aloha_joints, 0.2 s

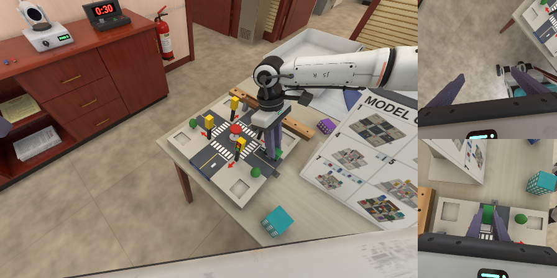R joints 92 37 -111 89 -83 92 13, 424 -261 873, -30 -23 -93, -61 79 0, 25. L joints -7 123 31 113 128 -95 36, 341 334 1163, 0 0 -100, 0 -100 0, 128. Torso joints 385. Base. Camera 144 -9 1346, 60 -8 -80, -13 -99 0
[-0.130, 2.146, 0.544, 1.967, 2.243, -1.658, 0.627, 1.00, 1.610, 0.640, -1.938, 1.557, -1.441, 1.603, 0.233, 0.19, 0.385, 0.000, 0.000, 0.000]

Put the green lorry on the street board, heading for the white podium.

[-0.130, 2.145, 0.544, 1.966, 2.243, -1.658, 0.626, 1.00, 1.602, 0.639, -1.940, 1.554, -1.451, 1.592, 0.233, 0.00, 0.385, 0.000, 0.000, 0.000]
